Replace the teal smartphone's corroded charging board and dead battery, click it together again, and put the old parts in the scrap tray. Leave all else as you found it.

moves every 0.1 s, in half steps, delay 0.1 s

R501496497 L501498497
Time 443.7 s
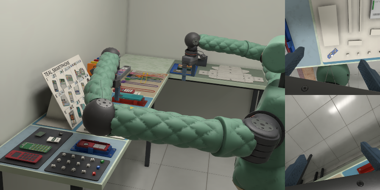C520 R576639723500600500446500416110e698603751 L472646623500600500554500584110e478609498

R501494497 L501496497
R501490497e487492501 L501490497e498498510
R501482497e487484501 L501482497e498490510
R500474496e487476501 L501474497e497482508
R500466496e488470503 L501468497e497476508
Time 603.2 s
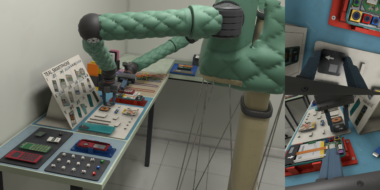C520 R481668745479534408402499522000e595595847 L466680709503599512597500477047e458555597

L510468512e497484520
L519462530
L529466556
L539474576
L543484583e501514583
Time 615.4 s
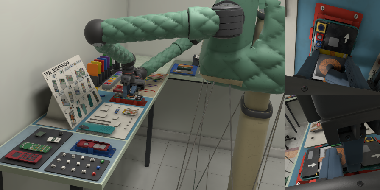C520 R496671730479533408403500522000e600598847 L489674733500600500523500597053e459564622

R506524500 L501500498
R504526501
hold
R504526499 L501500498500500500510
L501500498500500500507
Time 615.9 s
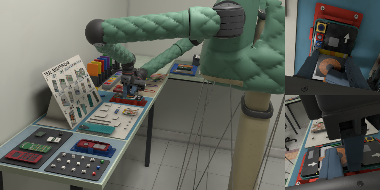C520 R497671730479530407403500522000e601599846 L489674733500600500523500597053e460564623

hold
hold
hold
hold
hold
hold
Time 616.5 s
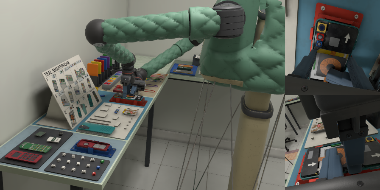C520 R496671730479530407403500522000e601600846 L489674733500600500523500597060e460564623

hold
hold
R504516499e482490501 L501492498
R501504498 L501484496
R501496496 L498478486
R501488496 L495478468500500500532
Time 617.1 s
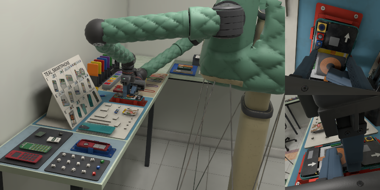C520 R496671730479531407403500522000e600599847 L489673733500600500523500597060e459564622

R505482503 L490482445
R510478512 L484488423e494484437
R515476529 L479496406e496486422
R518472547501500502540 L475500399e500490413
R524466570 L471504392e504494405
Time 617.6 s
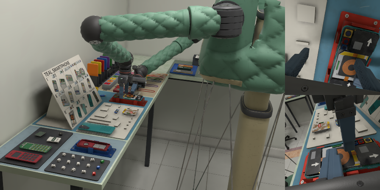C520 R497668733479534408403500522000e602594849 L485670718500600500523500597092e458559607

R530462581 L472504396e507490408
R532458591 L473504391e511488407
R531458587 L473502391e515490408
R528464575 L472504389e519492407
R521470557 L473502393e522490410
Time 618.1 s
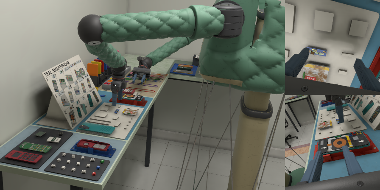C520 R505657757478534408403500523040e619578856 L476671687500600500523500597092e461554575

R516480539 L471504394e525490414
R509486524 L471504392498500499500e527488415
R505494509 L473504393e531490418
L472502396e534490417
L471502394e538488416
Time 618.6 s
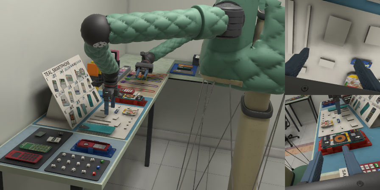C520 R508653765479533408403500523040e622574857 L469672662501600499523500597092e468551555

L473504393e547508411
L473504393e556518405
L476506397
L479506412
L482506432
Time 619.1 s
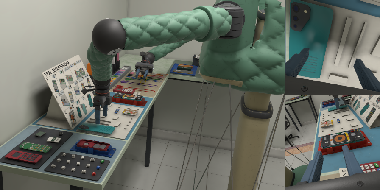C520 R508654764479533408403500523040e622574857 L462674635501600499523500597092e481552530

L487508456
L492508473
L499506488
hold
hold
